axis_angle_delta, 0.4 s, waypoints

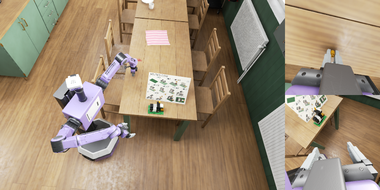R 505 -70 1091, 31 57 -76, 88 -48 0, 94. L 187 673 772, 0 0 -100, 34 -94 0, 14. Base. Camera 772 -557 2431, -19 51 -84, 91 40 4

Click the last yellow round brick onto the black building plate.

right position: 0.0 0.0 0.0
left position: 7.8 -10.2 9.6; rotation: 0.86 -0.31 0.41 0.1; gripper: 0.0
base: 0.0 0.0 0.0
